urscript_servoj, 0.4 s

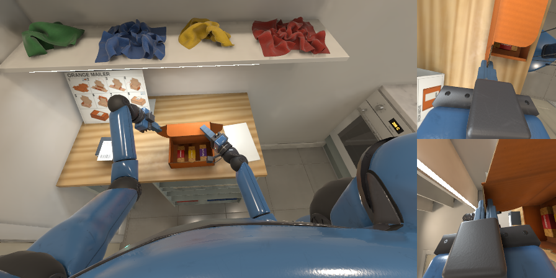R joints -3 -12 100 106 -29 -19, 543 -87 213, 85 51 9, 12 -1 -99, 7. L joints 1 29 81 27 -106 -90, 610 125 181, 5 -43 -90, -99 12 -11, 2. Torso joints 823. Base. Camera 96 -15 854, 51 -11 -85, -21 -98 0
servoj([-0.0538, -0.2161, 1.7379, 1.8504, -0.5079, -0.3401]) # right
rq_move(237) # right
servoj([0.0118, 0.5074, 1.4141, 0.4645, -1.8438, -1.5780]) # left
rq_move(250) # left
set_torso([0.823])
set_base([0.000, 0.000, 0.0000])

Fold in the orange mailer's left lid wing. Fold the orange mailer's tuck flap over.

servoj([-0.0345, -0.0707, 1.3345, 2.4357, -0.9030, -1.1763]) # right
rq_move(255) # right
servoj([0.0148, 0.5121, 1.3974, 0.4761, -1.8405, -1.5802]) # left
rq_move(255) # left
set_base([0.000, 0.000, 0.0001])
